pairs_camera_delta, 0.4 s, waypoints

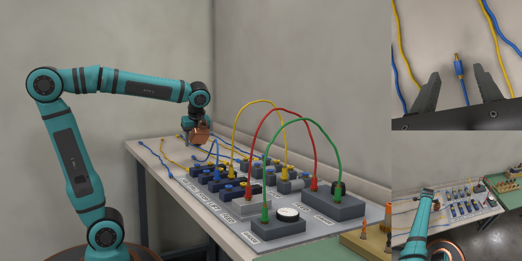R -8 50 1558, -8 84 53, 96 -9 28, 50. Camera 453, -2 -98 -21

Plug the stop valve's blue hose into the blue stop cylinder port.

position x=+2 y=+57 z=+14 rotation rx=+3.7 ry=+0.1 rz=+1.7 grip=-26
